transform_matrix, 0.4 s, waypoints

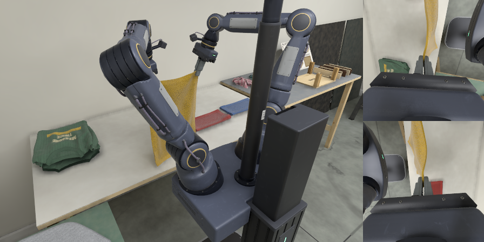R 387 -74 1253, 19 31 -93, 98 1 20, 3. L 386 170 1254, 23 -17 -96, -97 0 -23, 3. Base. Camera -436 527 1589, 74 -46 -50, -54 -84 -3
right matrix: -0.072 0.980 0.187 0.387 0.952 0.012 0.307 -0.074 0.299 0.201 -0.933 1.253; gripper: 0.003
left matrix: -0.034 -0.973 0.228 0.386 -0.986 -0.005 -0.168 0.170 0.164 -0.230 -0.959 1.254; gripper: 0.003
base: 0.000 0.000 0.000

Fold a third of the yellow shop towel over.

right matrix: -0.072 0.979 0.189 0.389 0.951 0.010 0.309 -0.058 0.300 0.202 -0.932 1.244; gripper: 0.006
left matrix: -0.086 -0.964 0.253 0.387 -0.947 -0.001 -0.323 0.187 0.311 -0.267 -0.912 1.244; gripper: 0.000
